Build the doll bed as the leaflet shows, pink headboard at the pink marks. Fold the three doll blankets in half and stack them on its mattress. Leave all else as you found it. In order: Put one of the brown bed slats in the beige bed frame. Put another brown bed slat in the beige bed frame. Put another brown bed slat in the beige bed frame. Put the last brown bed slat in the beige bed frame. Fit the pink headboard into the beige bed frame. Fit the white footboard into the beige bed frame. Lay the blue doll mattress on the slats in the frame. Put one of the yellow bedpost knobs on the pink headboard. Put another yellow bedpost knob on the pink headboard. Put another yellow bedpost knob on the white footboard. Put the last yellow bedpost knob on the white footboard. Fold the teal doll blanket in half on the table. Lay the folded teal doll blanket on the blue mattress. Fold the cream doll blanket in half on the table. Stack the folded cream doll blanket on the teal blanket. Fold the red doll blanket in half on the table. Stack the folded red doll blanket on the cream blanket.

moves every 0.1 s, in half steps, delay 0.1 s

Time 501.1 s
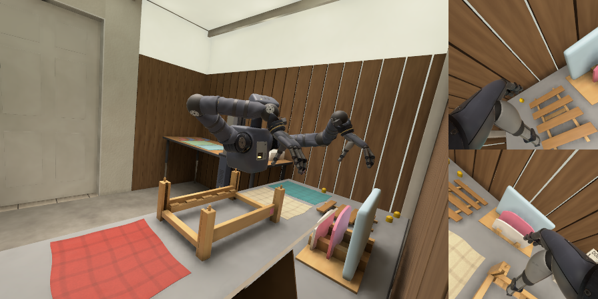C509 R566541439500600500574500433096t515488623i521606624m504606625r487607622l472604602e470493476 L656534476500600500426500567096t515512623i521394624m504394625r487393622l472396602e661517564

hold
R500494500 L500494500
R500480500e500482500 L500480500e500482500
R500464500e500464500 L500464500e500464500
R500452502e500456500 L500452502e500454500
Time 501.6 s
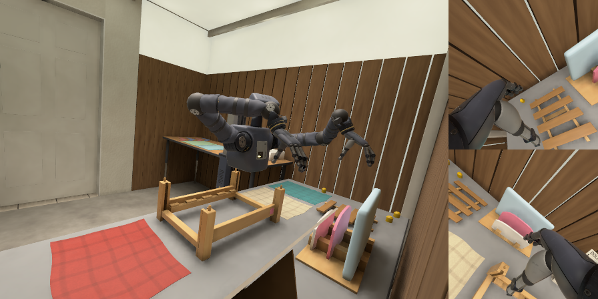C509 R566537439500600500574500433096t515488623i521606624m504606625r487607622l472604602e470489476 L656530476500600500426500567096t515512623i521394624m504394625r487393622l472396602e661513564

R500450502e500456502 L500450502e498454500
R500456500e500460502 L500456500e498458498
R500466498e500464500 L500466498e500464500
R500478498e498468496 L500478500e504472502
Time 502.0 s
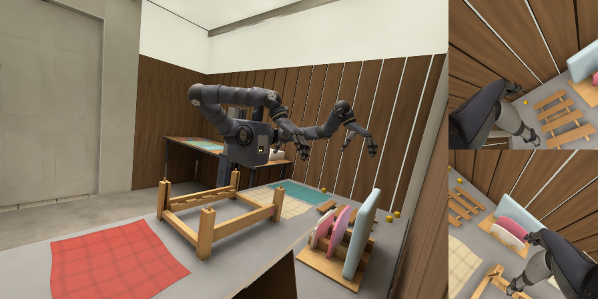C509 R566527439500600500574500433096t515488623i521606624m504606625r487607622l472604602e470480476 L656520476500600500426500567096t515512623i521394624m504394625r487393622l472396602e661504564

R500492500
hold
hold
hold
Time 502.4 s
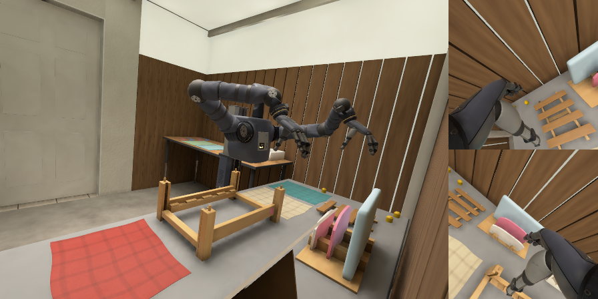C509 R566526439500600500574500433096t515488623i521606624m504606625r487607622l472604602e470478476 L656520476500600500426500567096t515512623i521394624m504394625r487393622l472396602e661502564

hold
B498500500
L500500500 B492500500
B483500500
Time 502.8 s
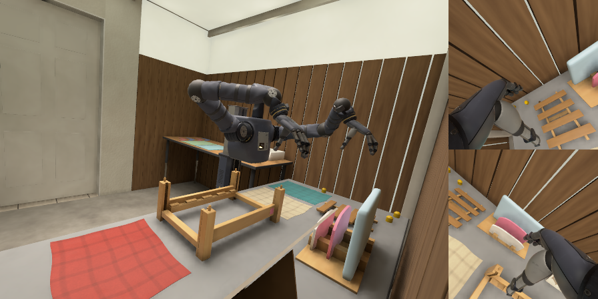C509 R566526440500600500574500433096t515488623i521606624m504606625r487607622l472604602e469478477 L656520477500600500426500567096t515512623i521394624m504394625r487393622l472396602e660502565

B472500500
B463500500
B455500500
B448500500
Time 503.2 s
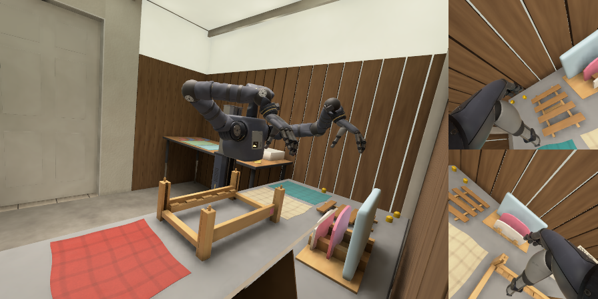C509 R554526450500600500574500433096t515488623i521606624m504606625r487607622l472604602e458478487 L644520487500600500426500567096t515512623i521394624m504394625r487393622l472396602e649502575

B442500500
B437500500
B434500500
B432500500
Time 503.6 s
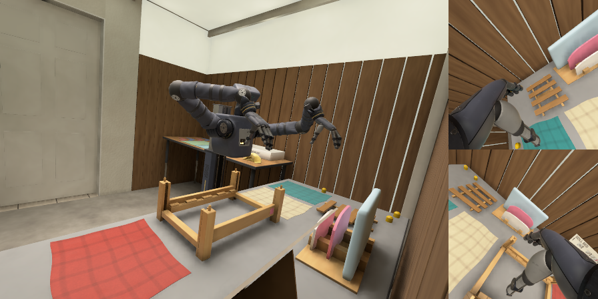C509 R534526468500600500574500433096t515488623i521606624m504606625r487607622l472604602e437478505 L624520505500600500426500567096t515512623i521394624m504394625r487393622l472396602e629502593

B432500500
B433500500
B436500500
B441500500
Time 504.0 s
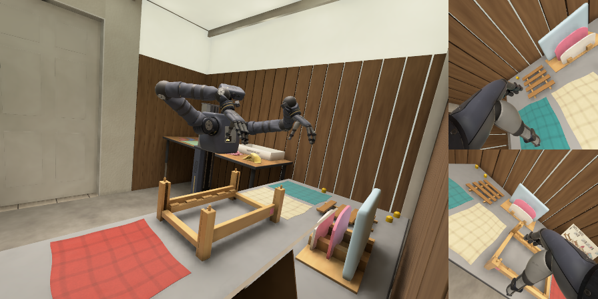C509 R512526488500600500574500433096t515488623i521606624m504606625r487607622l472604602e416478524 L602519525500600500426500567096t515512623i521394624m504394625r487393622l472396602e607502613

B446500500
B453500500
B461500500
B470500500
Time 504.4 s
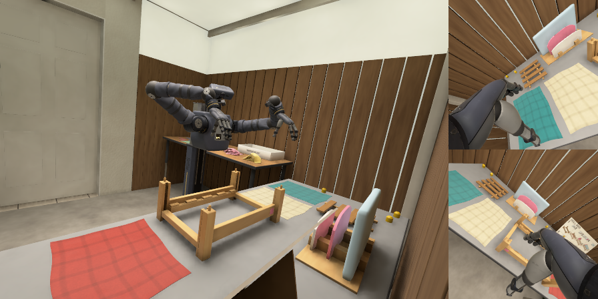C509 R496526502500600500574500433096t515488623i521606624m504606625r487607622l472604602e400478538 L586519539500600500426500567096t515512623i521394624m504394625r487393622l472396602e592502627

B479500500
B488500500
B497500497
B504500488
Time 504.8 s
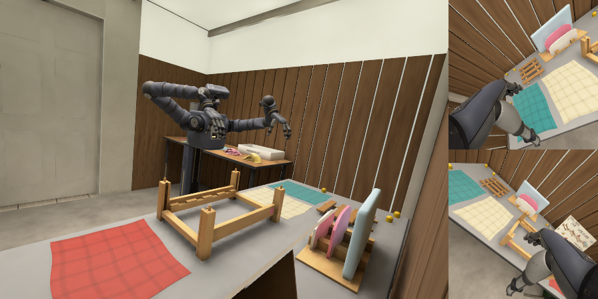C509 R492526506500600500574500433096t515488623i521606624m504606625r487607622l472604602e395478543 L582519543500600500426500567096t515512623i521394624m504394625r487393622l472396602e587502631

B508500474
L498502496 B510500460
R494500499 B513499449
L496498496 B516499440
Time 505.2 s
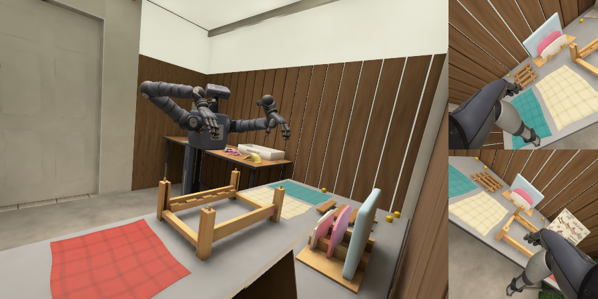C509 R479526501500600500566500425096t515488623i521606624m504606625r487607622l472604602e387478549 L573520528500600500434500575096t515512623i521394624m504394625r487393622l472396602e588502615

B518499433
B519499428
L498500500 B519499426
B519499426
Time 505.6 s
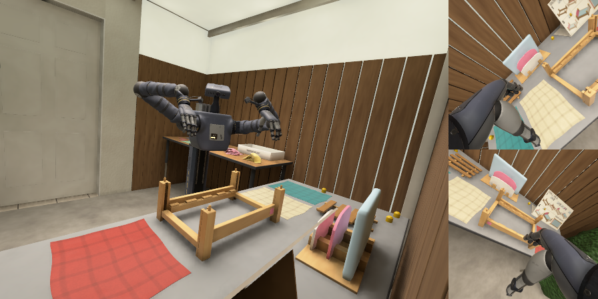C509 R453526497500600500549500413096t515488623i521606624m504606625r487607622l472604602e374479563 L551520503500600500451500587096t515512623i521394624m504394625r487393622l472396602e583502584

B519499428
B517499434
B515499442
L502500502 B513499452
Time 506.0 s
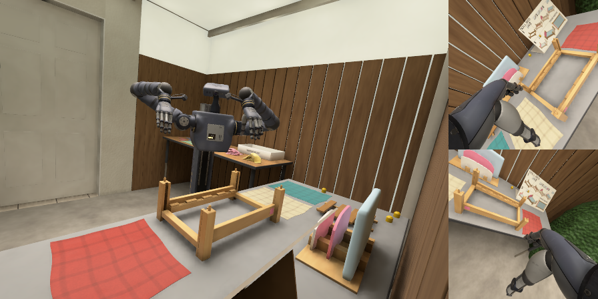C509 R428526498500600500530500405096t515488623i521606624m504606625r487607622l472604602e364479578 L525520484500600500470500595096t515512623i521394624m504394625r487393622l472396602e573502557

B510499464
L504500502 B506500477
R504500502 B503500490
L506498503 B506500498
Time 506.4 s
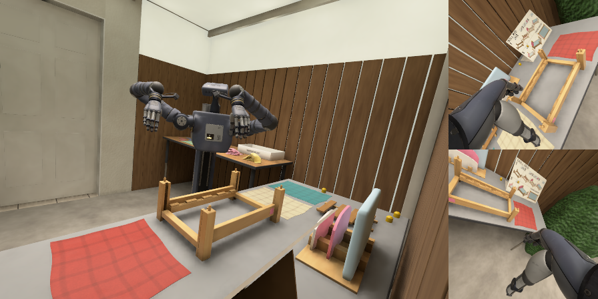C509 R419526499501600500522500403096t515488623i521606624m504606625r487607622l472604602e361479585 L514520478500600500477500597096t515512623i521394624m504394625r487393622l472396602e569502547

R504498500 L504498502 B515500501
B527500501
B539500501
B548500500
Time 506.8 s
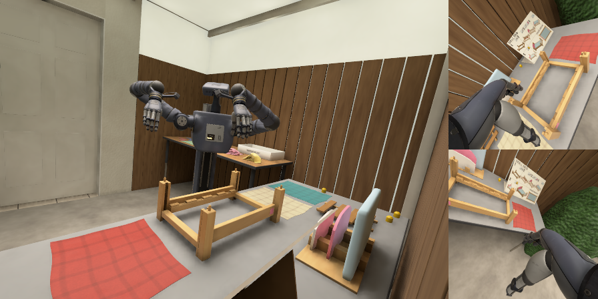C509 R422526489500600500523500403096t515488623i521606624m504606625r487607622l472604602e364478574 L517519468500600500477500597096t515512623i521394624m504394625r487393622l472396602e571502537

B555500500
R500500500 B561500500
B564500500
B564500499
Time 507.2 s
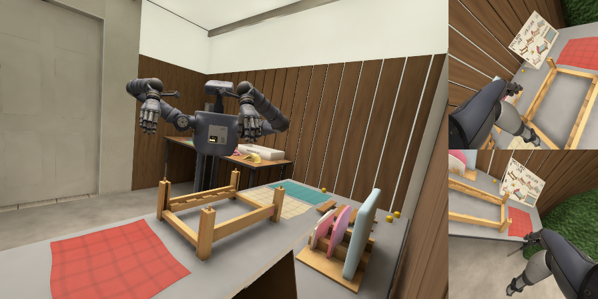C509 R428526464500600500523500403096t515488623i521606624m504606625r487607622l472604602e369478548 L523519443500600500477500597096t515512623i521394624m504394625r487393622l472396602e577502512

B563500499
B559500499
B552500500
B543500500
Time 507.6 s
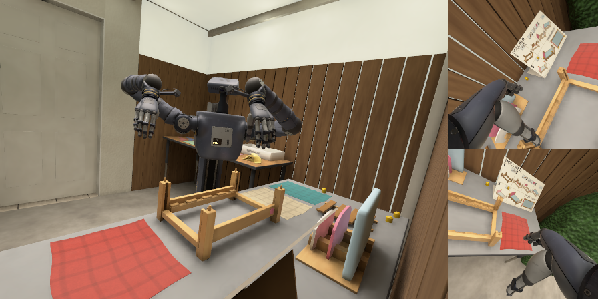C509 R433526438500600500522500403096t515488623i521606624m504606625r487607622l472604602e375478524 L529520417500600500477500597096t515512623i521394624m504394625r487393622l472396602e583502487

B534500500
B523500500
hold
hold
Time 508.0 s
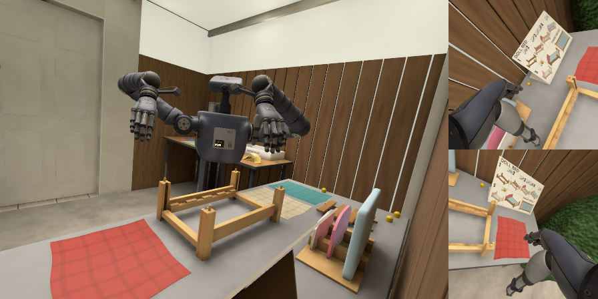C509 R436527427500600501522501403096t515488623i521606624m504606625r487607622l472604602e378478513 L531520406500600501477499597096t515512623i521394624m504394625r487393622l472396602e585502476

hold
hold
hold
hold
